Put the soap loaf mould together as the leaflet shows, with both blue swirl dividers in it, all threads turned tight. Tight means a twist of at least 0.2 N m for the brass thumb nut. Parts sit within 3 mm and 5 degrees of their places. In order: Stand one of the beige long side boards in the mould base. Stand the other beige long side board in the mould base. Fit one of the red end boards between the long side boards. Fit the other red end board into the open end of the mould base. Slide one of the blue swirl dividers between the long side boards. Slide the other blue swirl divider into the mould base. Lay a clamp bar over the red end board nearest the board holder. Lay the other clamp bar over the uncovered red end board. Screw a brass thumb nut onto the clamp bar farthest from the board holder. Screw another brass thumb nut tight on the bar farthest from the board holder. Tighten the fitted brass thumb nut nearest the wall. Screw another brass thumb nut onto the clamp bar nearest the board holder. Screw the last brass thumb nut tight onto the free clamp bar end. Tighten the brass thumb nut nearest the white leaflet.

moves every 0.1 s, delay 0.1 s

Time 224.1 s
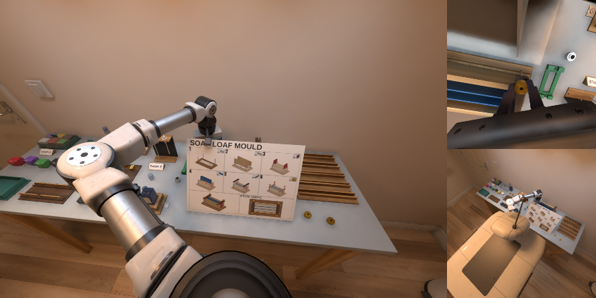C544 R485627377500600501406500466024e434565302

R500500500499563500500
R500500500499563500500
R500500500499562500500
R500500500499562500500
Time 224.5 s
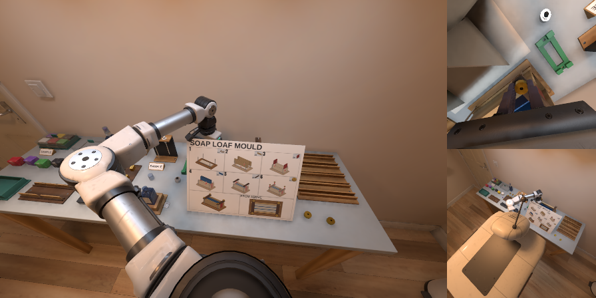C544 R485627377500600501421499562024e433568302

R500500500499562500500
R500500500499558500512
R500500500499538500500
hold
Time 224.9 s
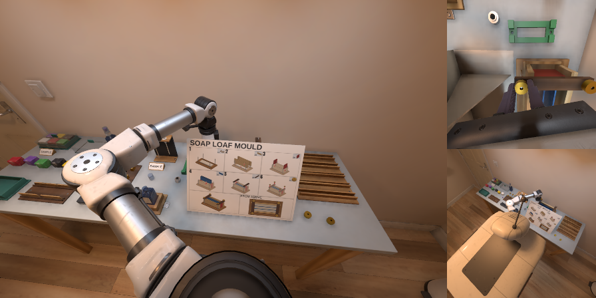C544 R485627377500600501493499600025e433570302

hold
R500501500500500500500
hold
hold
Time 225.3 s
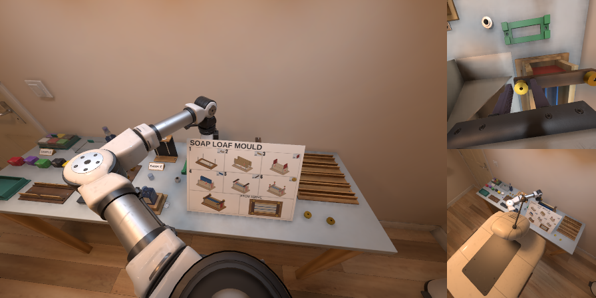C544 R485627377500600501499499600036e433570302

hold
R500500500500475500500e500501501
R500499500500450500500
R500499500500439500500
R500500500500438500500
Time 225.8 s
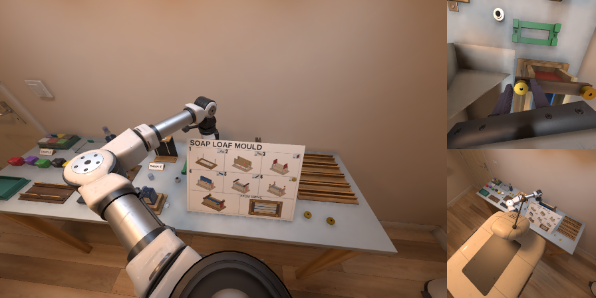C544 R485627377500600501465499594036e433570302

R500500500500438500500
R500500500501438500500
R500500500501437500500
R500500500500437500500
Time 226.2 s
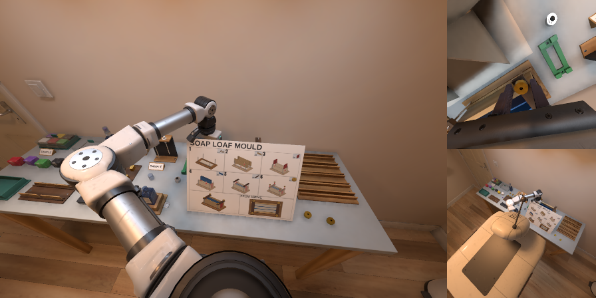C544 R485627377500600501405500532036e434567302

R500500500500438500500
R500500500500438500500e501494500
R500500500500438500500
R500500500501438501500
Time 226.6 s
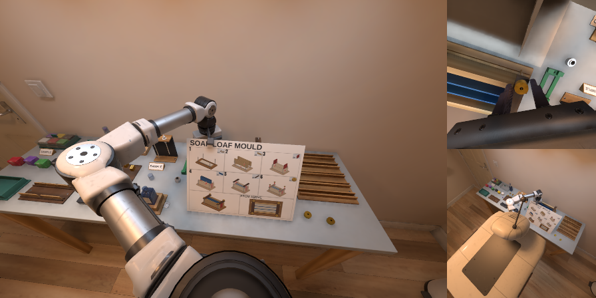C544 R485627377500600501416501446036e434564302

R500500500501438501500
R500500500500441500464
R500499500500462500500
R500499500500485500500
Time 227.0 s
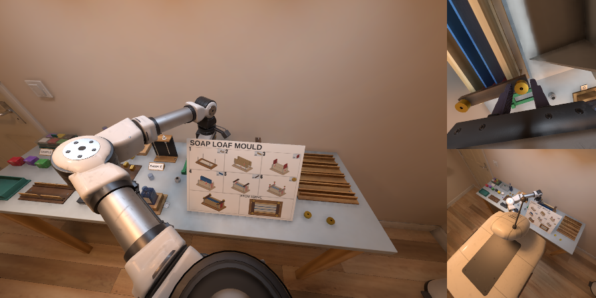C544 R485628377500600501479501402036e435560301

hold
hold
hold
R500500501500504500500
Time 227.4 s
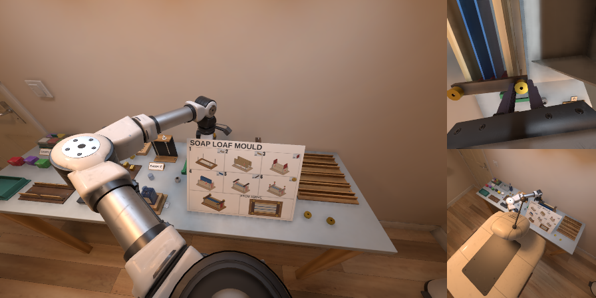C544 R485627377500600501502501400024e435559301

R501500500500522500500
R501501500500542500500e497511501
R501501500499553500500
R500501500499556500500
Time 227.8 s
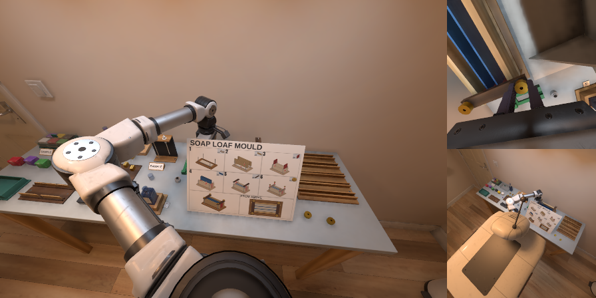C544 R485627377500600501463501407024e435561301

R500501500499556500500
R500501500499555500500
R501501500499555500500
R501501500499555500500
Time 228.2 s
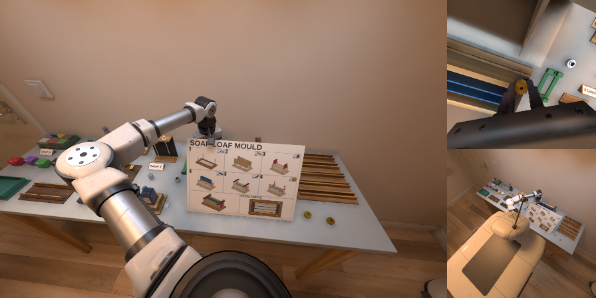C544 R485627377500600502408501461024e434564302

R500501500499555500500
R500501500499555500500
R500501500499555500500
R500501500499555500500
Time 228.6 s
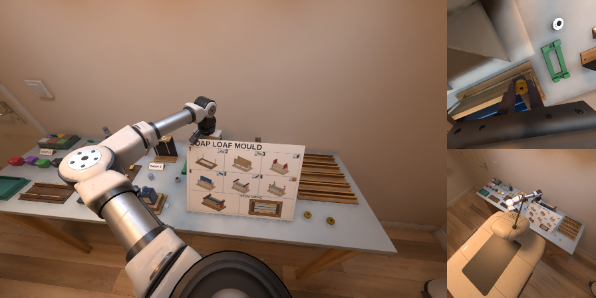C544 R485627377500600501408500539024e433567302

R500501500499555500500
R500501500499555500500
R500501500499555500500
R500501500499551500512
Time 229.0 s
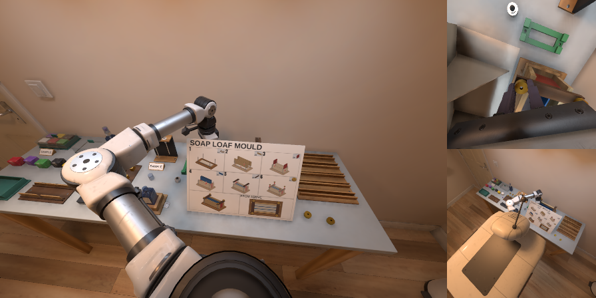C544 R485627377500600501463499593024e433569302

R500501500499533500500
hold
hold
hold
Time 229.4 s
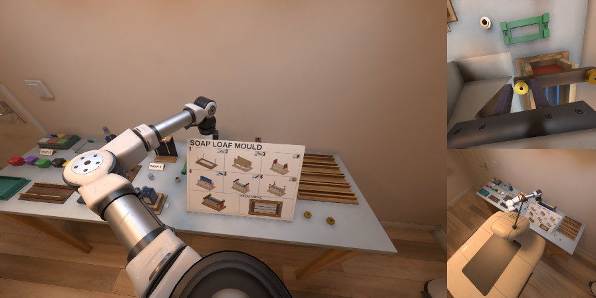C544 R485628377501600501501499600036e433571302

hold
R500500500500496501500e499503499
R500500500500475501500
R500500500500453500500
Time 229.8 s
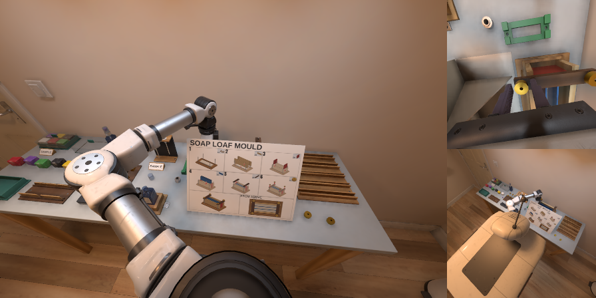C544 R485628377500600501495499600036e433571302

R500499500501441500500
R500500500501438500500
R500500500500437500500
R500500500500437500500
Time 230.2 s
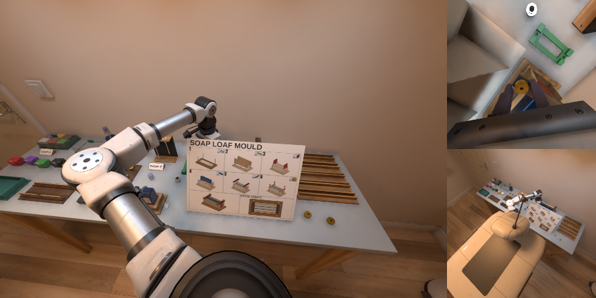C544 R485627377500600501422500563036e433569302

R500500500501438500500
R500500500501438500500
R500500500500438500500
R500500501500438500500e502494501
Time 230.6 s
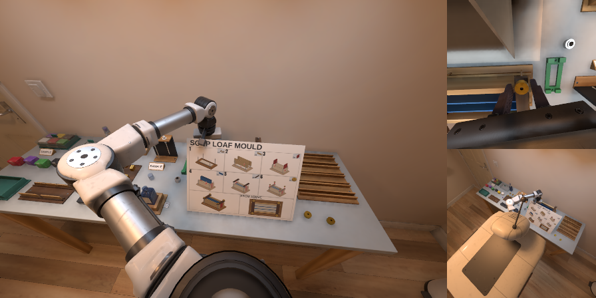C544 R485627377500600501402501479036e434566302

R500500500500438500500
R500500500500437500500
R500499500500437501500
R500499500500442501464
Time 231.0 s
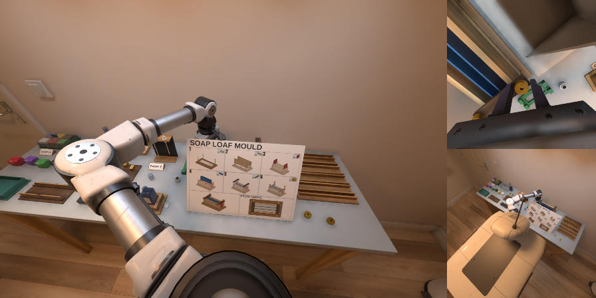C544 R485628377500600501456501410036e434563302

R500500500500463500500
hold
R500500500500497500500
hold
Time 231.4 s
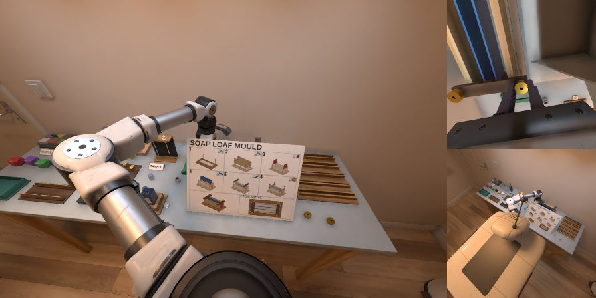C544 R485627377500600500499500400025e435560302

hold
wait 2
R500500501500525500500
R500501501500550500500
R500501501500562499500e496514500
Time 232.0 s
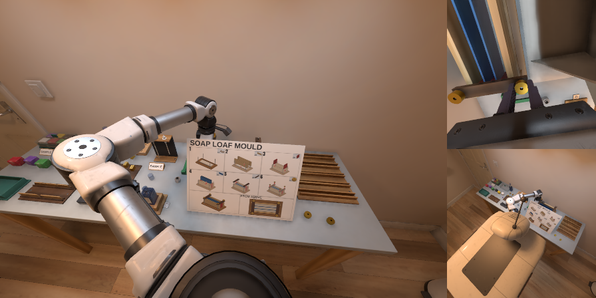C544 R485627377500600500488500401024e435560302

R500501501500563499500
R500501501500563499500
R500501501500563499500
R500501501500563499500
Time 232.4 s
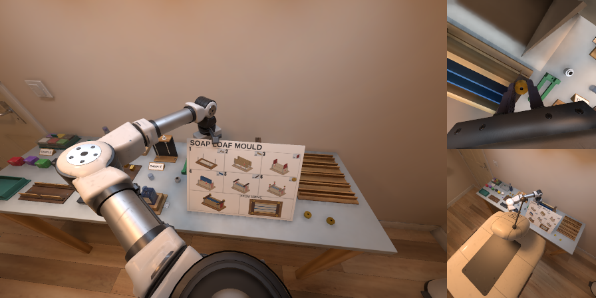C544 R485627377500600501422500438024e434565302

R500501501499563499500
R500501501499563499500
R500501501499563499500
R500501501500563499500
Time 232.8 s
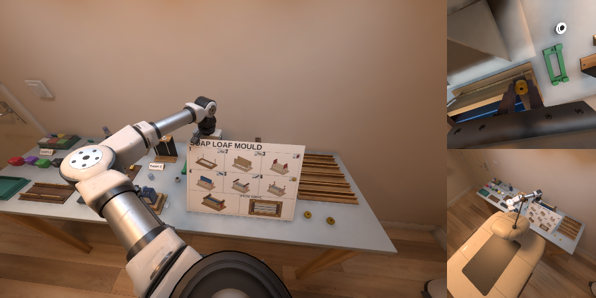C544 R485627377500600500405500533024e434567302

R500501501500563499500
R500501501499563499500
R500501501499558499512
R500501501499538499500
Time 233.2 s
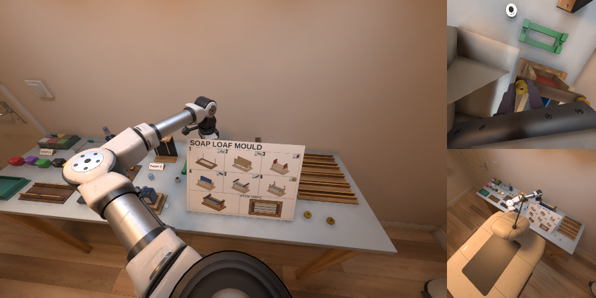C544 R485627377500600501466499594024e433570302

hold
hold
hold
hold
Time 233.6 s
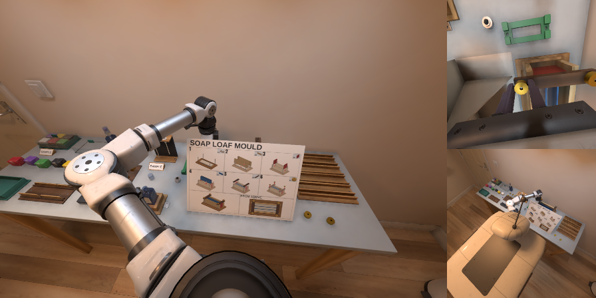C544 R485628377500600500499500600035e433571302

R500500499500496500500
R500500499500476500500e500500500
R500500500500453501500
R500499500500441501500
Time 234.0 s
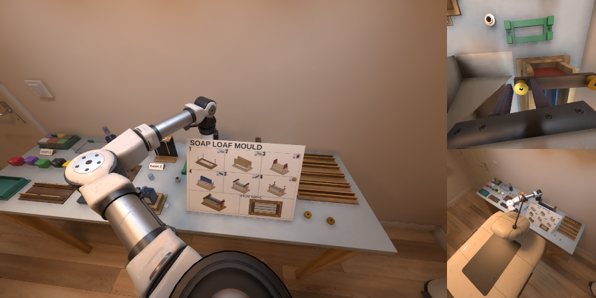C544 R485628377500600500485500599036e433571302

R500499500501438501500
R500500500501437500500e499497499
R500500500501437500500
R500500500500438500500
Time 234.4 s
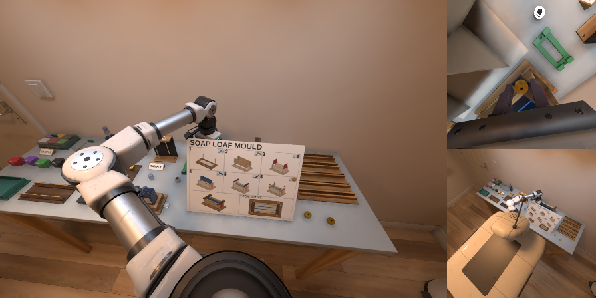C544 R485628377500600500415500552036e434568302

R500500500500438500500
R500500500500438500500
R500500500501438501500
R500500500500438501500
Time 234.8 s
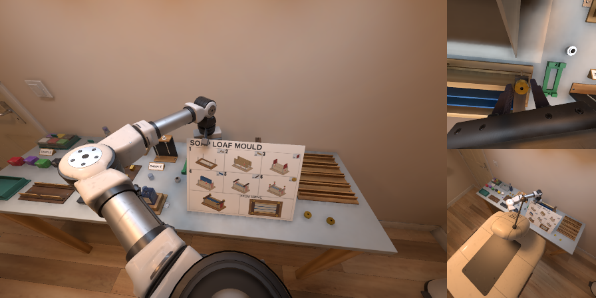C544 R485628377501600500406501466036e434566302

R500500500500438500500
R500500501501437500500e501494500
R500500500501441501464
R500500500500463500500
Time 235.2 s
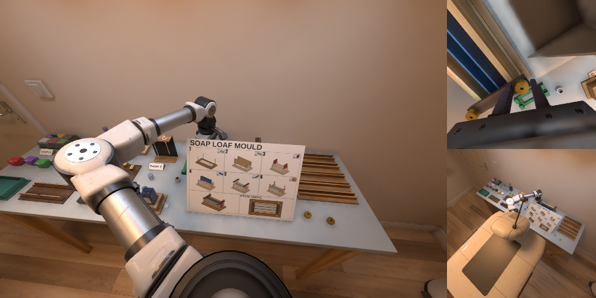C544 R485628377500600501468501405036e435562302

R500500500500486500500
R500500500
R500500500500500500500
hold
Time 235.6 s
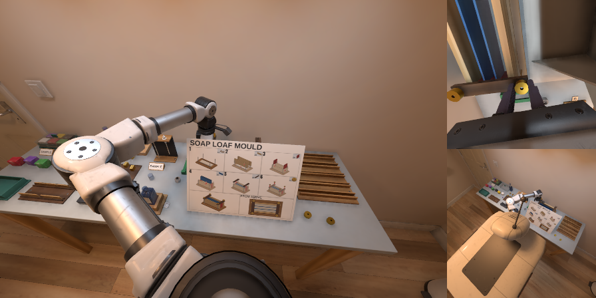C544 R485628377500600501501501400025e435561302

R500500501500504500500
R500500501500525500500
R500500501500548499500
R500500501500560499500
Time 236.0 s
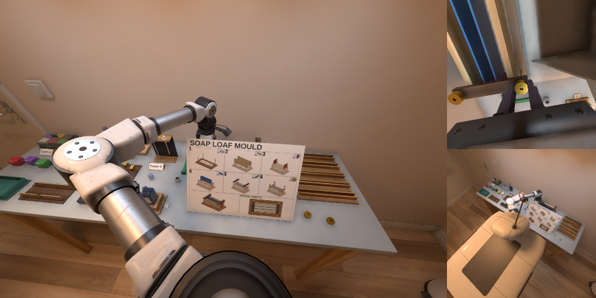C544 R485628377500600501487501401024e435561302

R500500501500563500500
R500500501500563500500
R500500500499563500500
R500500500499563500500
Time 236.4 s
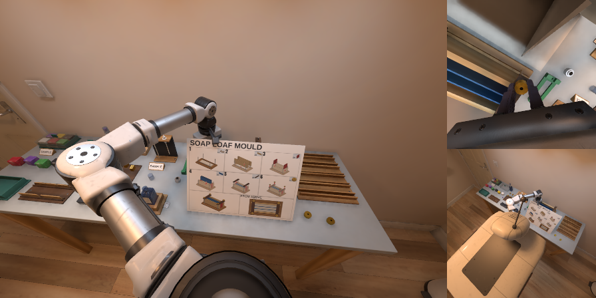C544 R485628377500600501422501437024e434564302

R500500500499563500500
R500500500499562499500
R500500500499562499500e499511501
R500500500499563500500
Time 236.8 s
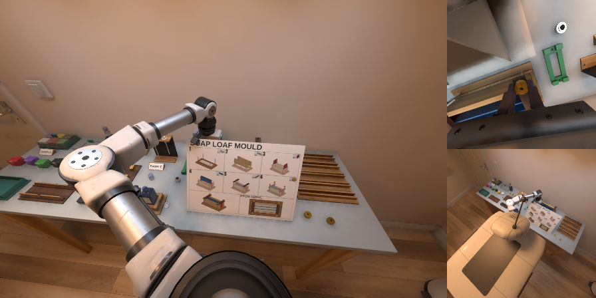C544 R485628377500600501402500522024e433567302

R500500500499563500500
R500500500499562500500
R500500500499558500512
R500500500499538500500
